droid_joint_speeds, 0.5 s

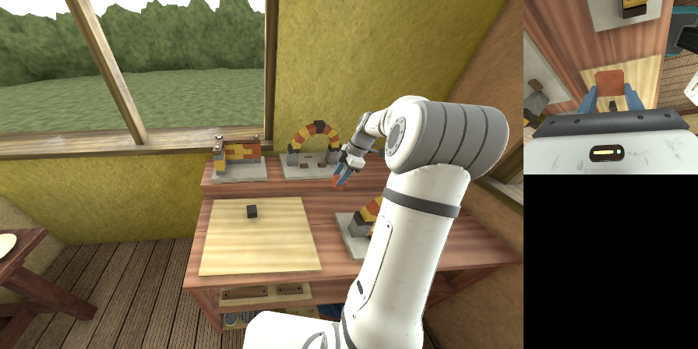R joints 12 24 91 12 69 -110, 593 -63 286, -3 21 -98, -100 -6 2, 48. Torso joints 531. Base. Head 8 39. Camera 8 162 753, 77 10 -63, 13 -99 0

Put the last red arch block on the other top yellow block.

[0.41, 0.07, -0.31, 0.02, 0.36, -0.43, 0.62, 0.000, 0.000, 0.000, 0.000, 0.00, 0.00]
